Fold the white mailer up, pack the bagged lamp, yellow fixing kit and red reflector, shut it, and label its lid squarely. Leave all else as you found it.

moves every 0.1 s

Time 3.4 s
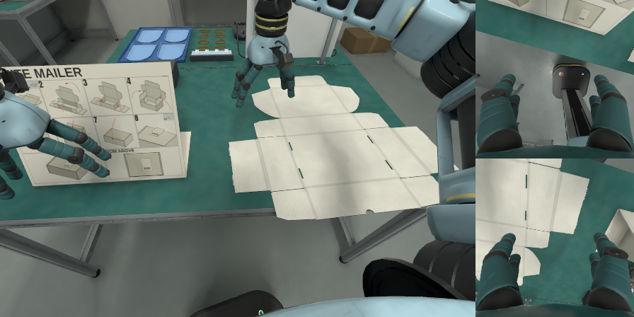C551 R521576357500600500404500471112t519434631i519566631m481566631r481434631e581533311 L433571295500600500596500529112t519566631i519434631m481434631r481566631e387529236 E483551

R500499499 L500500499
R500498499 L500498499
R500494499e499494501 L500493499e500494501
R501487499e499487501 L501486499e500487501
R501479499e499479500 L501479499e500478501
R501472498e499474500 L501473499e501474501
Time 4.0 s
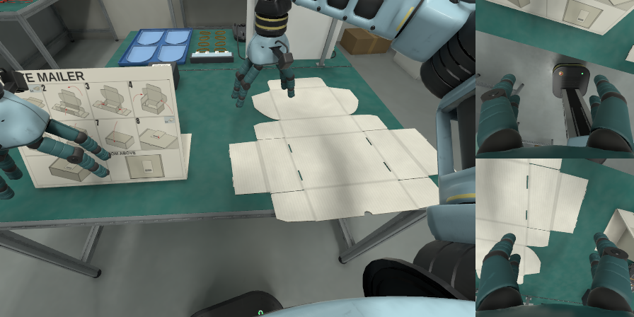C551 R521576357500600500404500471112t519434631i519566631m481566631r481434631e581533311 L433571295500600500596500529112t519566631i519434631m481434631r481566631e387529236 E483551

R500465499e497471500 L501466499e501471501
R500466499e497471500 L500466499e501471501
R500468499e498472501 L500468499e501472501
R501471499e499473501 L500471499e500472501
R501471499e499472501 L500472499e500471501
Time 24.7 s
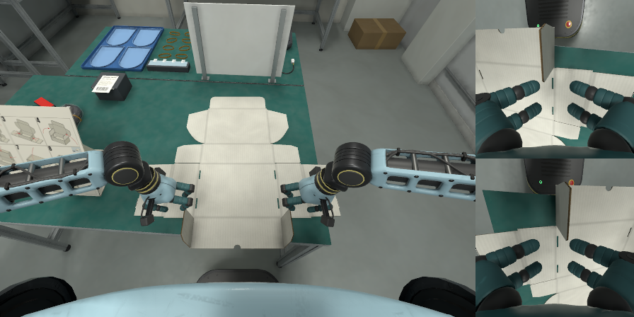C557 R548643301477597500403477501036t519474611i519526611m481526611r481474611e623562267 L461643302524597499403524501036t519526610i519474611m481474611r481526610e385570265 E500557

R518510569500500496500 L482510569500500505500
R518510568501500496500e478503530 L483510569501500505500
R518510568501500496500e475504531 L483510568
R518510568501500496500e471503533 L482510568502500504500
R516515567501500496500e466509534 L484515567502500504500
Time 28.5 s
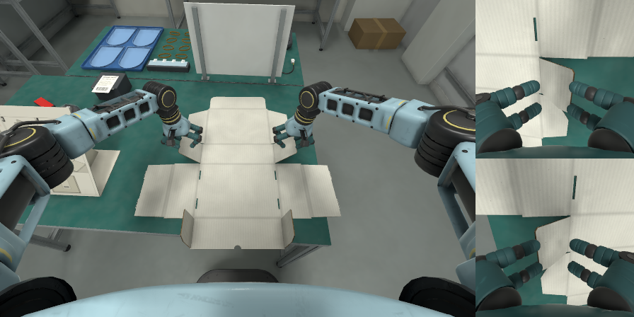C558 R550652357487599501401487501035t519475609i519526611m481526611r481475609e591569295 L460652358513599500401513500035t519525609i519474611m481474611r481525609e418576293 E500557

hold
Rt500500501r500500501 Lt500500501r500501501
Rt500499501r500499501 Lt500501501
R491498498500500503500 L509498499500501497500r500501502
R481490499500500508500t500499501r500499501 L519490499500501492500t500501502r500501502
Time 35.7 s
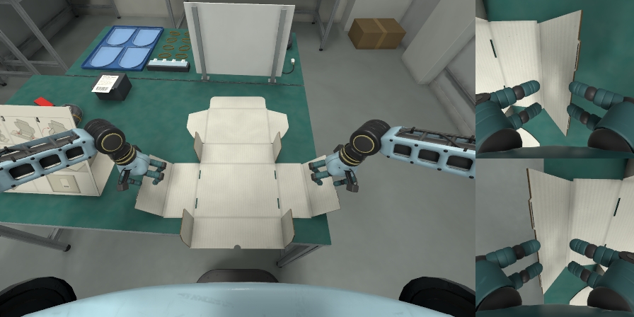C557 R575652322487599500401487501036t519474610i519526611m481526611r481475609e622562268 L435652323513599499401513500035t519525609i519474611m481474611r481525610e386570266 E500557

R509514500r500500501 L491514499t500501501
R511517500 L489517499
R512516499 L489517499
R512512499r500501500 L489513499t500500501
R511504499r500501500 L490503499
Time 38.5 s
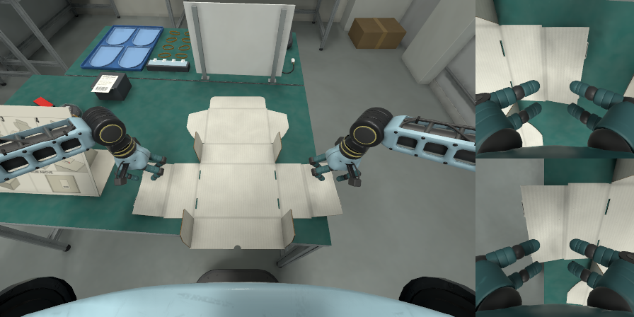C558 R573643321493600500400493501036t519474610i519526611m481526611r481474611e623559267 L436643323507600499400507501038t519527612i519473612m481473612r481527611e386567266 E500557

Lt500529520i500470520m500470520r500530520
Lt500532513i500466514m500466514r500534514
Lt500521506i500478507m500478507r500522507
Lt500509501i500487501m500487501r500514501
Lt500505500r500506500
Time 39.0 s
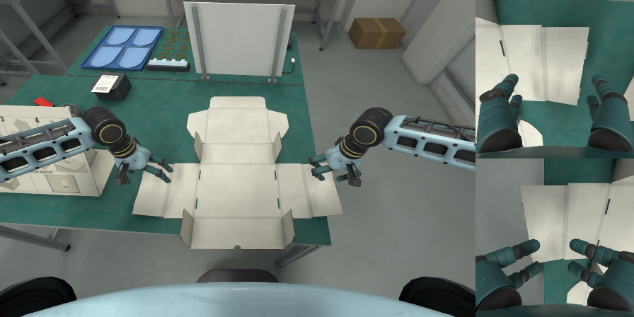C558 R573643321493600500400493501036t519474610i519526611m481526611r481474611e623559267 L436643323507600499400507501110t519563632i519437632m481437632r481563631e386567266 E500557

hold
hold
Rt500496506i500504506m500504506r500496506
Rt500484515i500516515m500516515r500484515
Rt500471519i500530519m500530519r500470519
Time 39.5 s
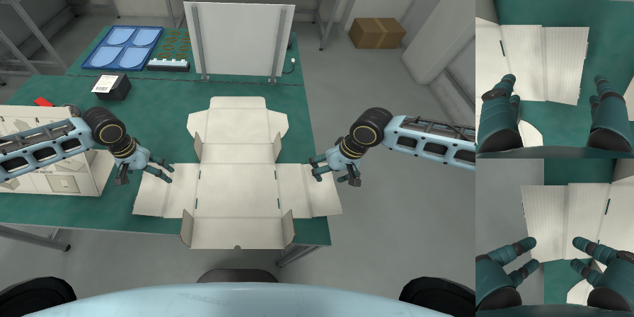C558 R573643321493600500400493501056t519463622i519535621m481535621r481465621e623559267 L436643323507600499400507501112t519566631i519434631m481434631r481566631e386567266 E500557

Rt500468514i500534514m500534514r500466514
Rt500479506i500522507m500522507r500478507
Ri500513501m500513501r500487501
Rt500495500
Rt500497500i500503500m500503500r500497500
R499499498t500503500i500494500m500494500r500506500 L502499498500502501500t500495500i500505500m500505500r500495500
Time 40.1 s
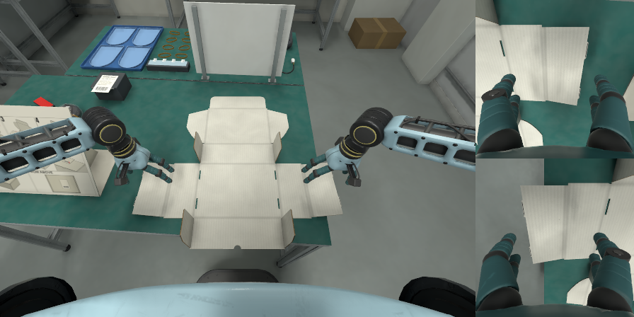C558 R573643321493600500400493501112t519434631i519566631m481566631r481434631e623559267 L436643323507600499400507501112t519566631i519434631m481434631r481566631e386567266 E500557

R492497490500500499500t500512499i500487500m500487500r500513500 L520496494500513501500t500488500i500512500m500512500r500488500
R483494481t500511500i500488500m500488500 L542492490501527502500r500488500
R476492473500500498500t500511500i500489500m500489500r500512500e500496501 L560489486501538503500t500490499i500510499m500510499r500489499
R473490469500500498500t500512500i500488500m500488500r500512500e499496502 L569488484502544504500t500489500i500510500m500510500r500489500
R472490468500500498500t500511500i500488500m500488500r500512500e499496503 L572487483502545504500t500489500i500511500m500511500r500488500
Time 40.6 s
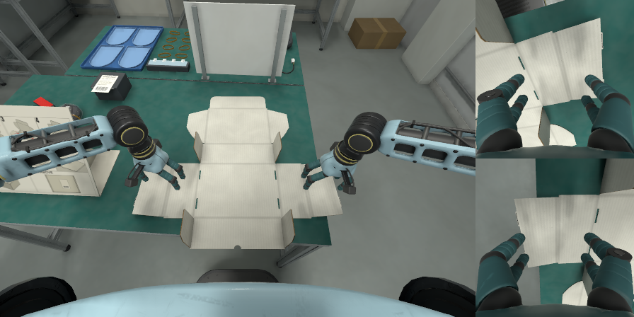C558 R567641314495600500400495501083t519451631i519549631m481549631r481451631e623559267 L452641319503600498406504535086t519550631i519449631m481449631r481551631e391569274 E500557

R472490467500500498500t500511500i500488500m500488500r500512500e497498505 L572488484502546503500t500488500i500512500m500512500r500488500
R472490467500500498500t500512500i500488500m500488500r500512500 L571496491501545502500t500489500i500511500m500511500r500488500
R471490467500500498500t500512500i500488500m500488500r500512500 L570507499501545501500t500488500i500511500m500511500r500488500
R471490467499500498500t500502500i500496500m500496500r500505500 L569516507500545500500t500495500i500511500m500511500r500490500
R471490468499500498500t500510498i500483497m500483497r500517497 L569522511500545500500t500495500i500505500m500505500r500495500
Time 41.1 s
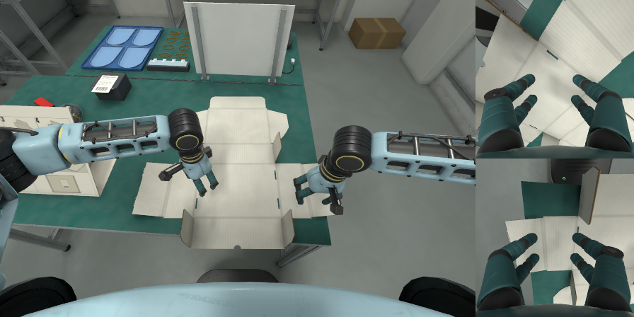C558 R555638302498600501400498501050t519467631i519533631m481533631r481467631e621558269 L480641316499600499445500584053t519534631i519465631m481465631r481534631e410573290 E500557

R471492469t500503499i500496499m500496499r500504499 L569524513501545499500t500497500i500505500m500505500r500496500e567510527
R470495469500500499500t500512498i500484497m500484497r500515497 L568524513501543499500t500494499i500507499m500507499r500493499
R470500471t500499501i500504501m500504501r500495501 L557528510501535499500t500498500i500503500m500503500r500498500
R471505474t500497501 L544532507501524499500
R478510482 L529537503501513499500i500499500m500499500
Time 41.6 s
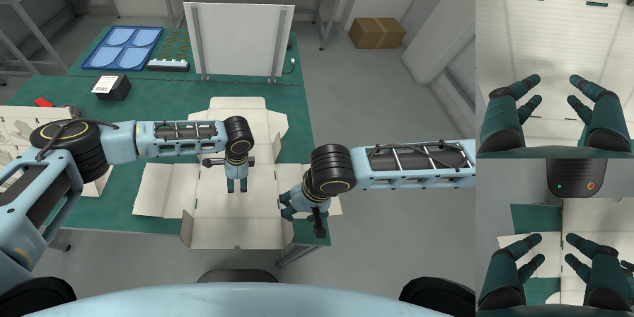C558 R544637290500600501400500501038t519472631i519526631m481526631r481474630e615560277 L505652321498600499496501600043t519530631i519471631m481471631r481529631e435578298 E500557

R487514490 L519539501
R494516495 L510533500
R498516498 L504526500
R500515499500500500500 L501519500
R500513499 L499516499
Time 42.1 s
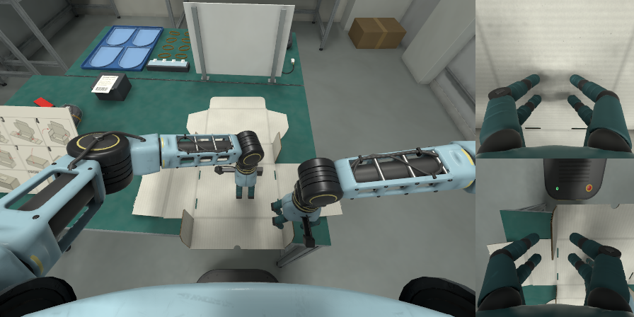C558 R540643288500600500400500501044t519470631i519530631m481530631r481470631e612564280 L510664321498600499502501600043t519530631i519470631m481470631r481529631e443584296 E500557

R499512499 L499511499
R499512499
Lr500501500
R500505501 Li500499500
Lm500499501
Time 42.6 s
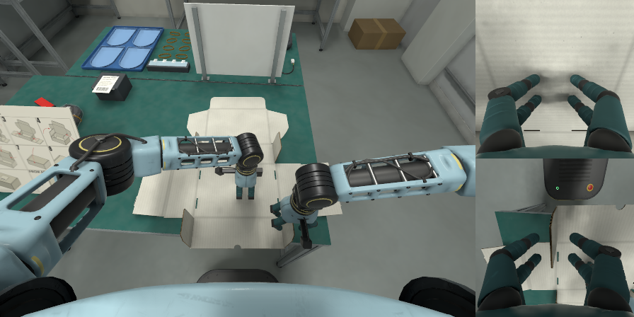C557 R541647288500600500400500501044t519470631i519530631m481530631r481470631e612566281 L511665322499600500501500600044t519530631i519470631m481470631r481529631e444585296 E500557

hold
Lm500499501r500502501
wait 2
Li500499501
hold
R500499501e499496502 Lr500503501
Lm500498501
hold
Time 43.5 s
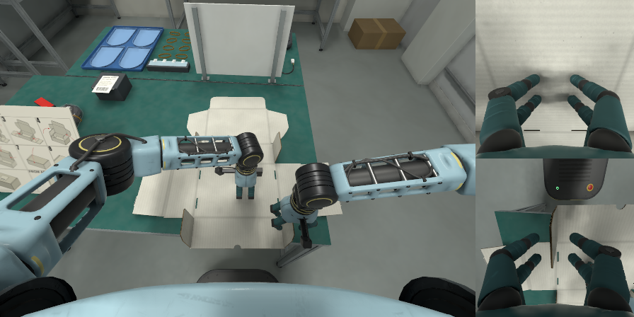C557 R541647289500600500400500501044t519470631i519530631m481530631r481470631e612565281 L511665322499600500501500600044t519530631i519470631m481470631r481529631e444584296 E500557

hold
R500500500 L499508499500500500500
hold
Rt500514500i500492501 Li500498500r500504501
Ri500488498 Li500498501m500498502r500504502
Rt500515499i500488498
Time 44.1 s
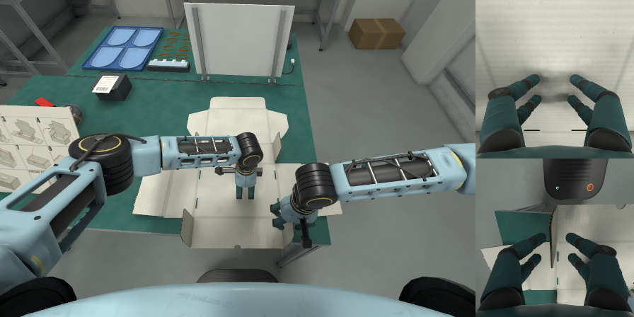C557 R541647289500600500400500501024t519482631i519522631m481530631r481470631e612565281 L511665322500600500502500600044t519530631i519470631m481470631r481529631e444584296 E500557

Rt500515497i500488497
Rt500515497i500490498
Ri500491498 Lm500497501r500505501
Ri500491498 Li500498500
Rt500505498i500491498
Rt500507497i500491497
Rt500509496i500491497 Lr500506501
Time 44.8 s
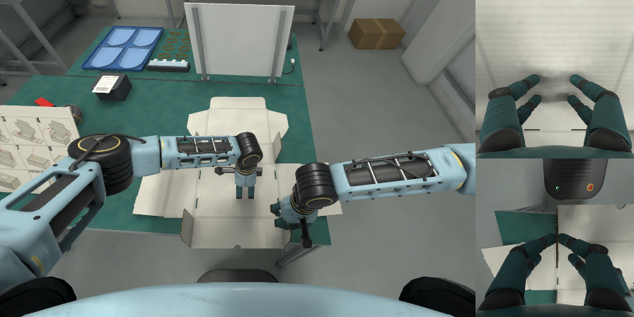C557 R541647289500600500400500501000t519496629i519511629m481530631r481470631e612565281 L511665322500600500502500600044t519530631i519470631m481470631r481529631e444585296 E500557

Rt500511495
Rt500512494 Lt500501500
Rt500513493
hold
R500500501 Lr500506500
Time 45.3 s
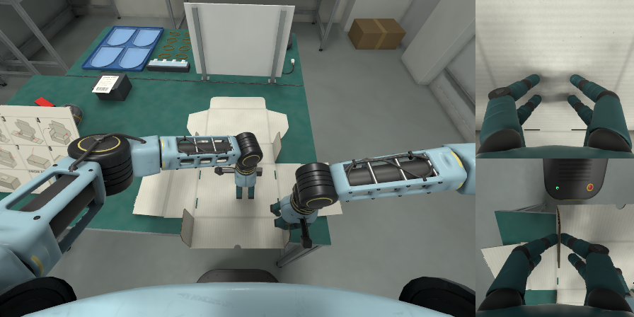C557 R541647289500600500400500501000t519499628i519513630m481530631r481470631e612565281 L511665322500600500502500600044t519530631i519470631m481470631r481529631e444585296 E500557

R500497508 Lr500507500
R500492519 Li500497500m500496500
R500490528
R499491533 Lr500504501
R499495536 Lm500496501r500503501
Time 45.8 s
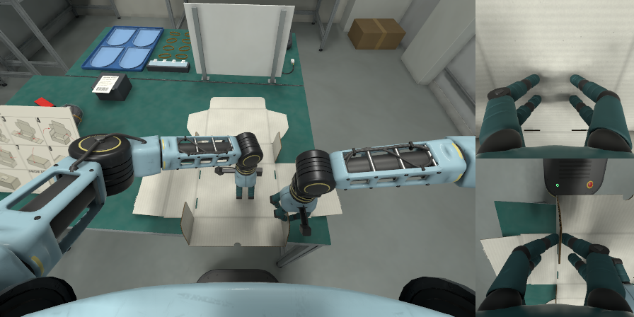C557 R541644295500600500400500501000t519500628i519514630m481530631r481470631e611563282 L511665323500600500502500600044t519530631i519470631m481470631r481532631e444585297 E500557

R499498538
R500503538
R500507537 Li500497501r500502501
R501511535
R500515533 Lt499501500m500496502
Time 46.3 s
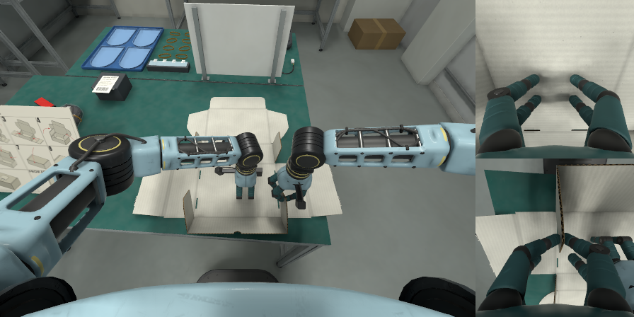C557 R541645309500600499400500501000t519502627i519516631m481530631r481470631e608563286 L511665323500600501502499600044t519530631i519470631m481470631r481532631e444585297 E500557

R500519531e485505511 Lr500501501
R500522529 Lm500496502
R501526526
R501528523 Lr500501501
R501523516 Lm500496501
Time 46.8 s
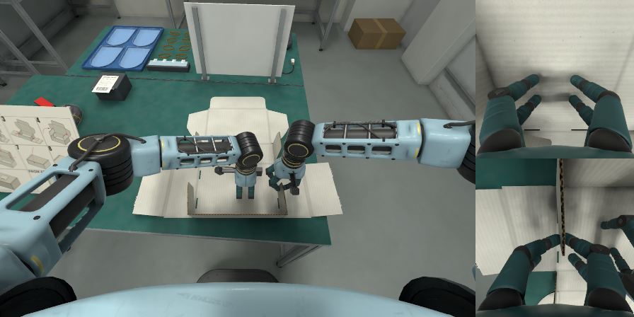C557 R541653321500600499400500501000t519502626i519516631m481530631r481470631e602566289 L511665322500600500502500600045t518530631i519469631m481470631r481531631e444584296 E500557

R500514509 Lt501500500i500498501r500500501
Lt501500501
Lm500496501
hold
Lr500500501
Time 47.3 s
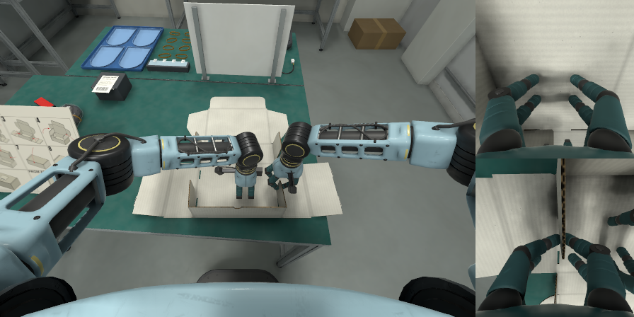C557 R541657323500600500400500501000t518502626i519516631m481530631r481470631e601568290 L511665322500600501502499600045t519530632i519469631m481470631r481531631e444584296 E500557

Rt500498501i500491497
Rt500499500i500499500 Lt500500499
Rt500499500i500502500m500502500r500498500 Li500499500r500499500
Rt500498499i500505500m500504500r500496500
R500497503t500489501i500508500m500508500r500492500
R500490509t500476503i500513500m500511500r500489500
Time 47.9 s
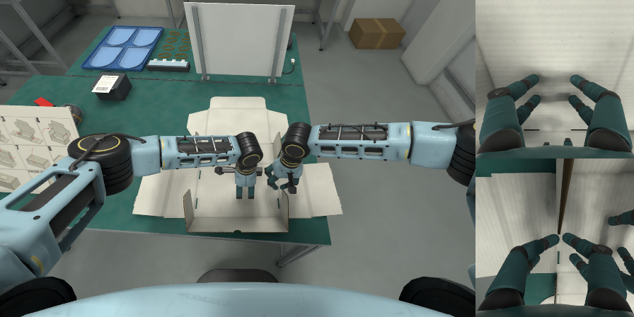C558 R541657323500600500400500501007t519497627i519520631m481533631r481466631e601568289 L511665322500600500502500600045t519530631i519469631m481469631r481531631e444584296 E500557

R500483517t500475504i500510500m500506500r500494500
R500480525501500500500t500482503m500499500r500501500 Li500500501m500497501
R500481535503500500500t500491501m500494500r500506500
R500485547505500500500t500496500m500491500r500508500
R501490555507500500500r500507500 Lr500498501
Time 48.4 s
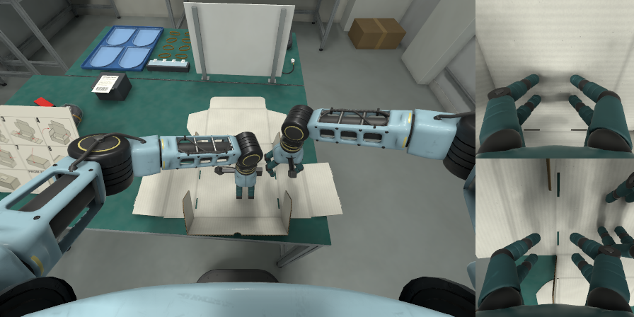C558 R541650334500600503400500501043t518471631i519530631m481534631r481465631e599566292 L511665322500600500502500600045t519530631i519469631m481470631r481531631e444584296 E500557

R501494554507500500500t500499500m500496500e477499513
R501496547
R501497539 Li500501500
R501499529 Lr500498500
R500500518
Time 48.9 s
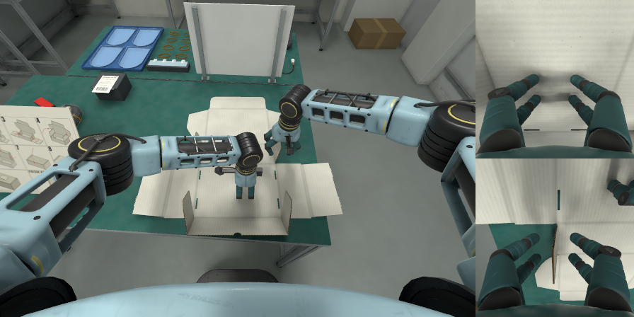C558 R542648352500600508400500501044t518470631i519530631m481530631r481469631e590566296 L511665322500600500502500600045t519530631i519469631m481469631r481531631e444584296 E500557

R500500508
Lr500497500
hold
hold
Rm500495500r500505500 Li500502500m500498500
Rm500494502r500505502
